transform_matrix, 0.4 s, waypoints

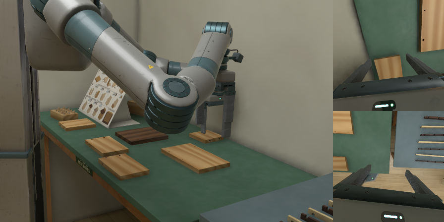R 497 -223 280, 0 -1 -100, 39 -92 1, 128. L 649 457 67, 0 0 -100, -87 -49 0, 128. Base. Camera 276 -1310 599, 8 97 -25, 100 -7 3
right matrix: 0.923 0.385 0.000 0.497 0.385 -0.923 -0.007 -0.223 -0.003 0.006 -1.000 0.280; gripper: 0.128
left matrix: 0.486 -0.874 -0.003 0.649 -0.874 -0.486 0.000 0.457 -0.002 0.003 -1.000 0.067; gripper: 0.128
base: 0.000 0.000 0.000

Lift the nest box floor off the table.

right matrix: 0.923 0.384 0.010 0.497 0.384 -0.923 -0.007 -0.222 0.007 0.010 -1.000 0.280
left matrix: 0.490 -0.872 -0.002 0.622 -0.872 -0.490 -0.011 0.515 0.009 0.007 -1.000 0.075
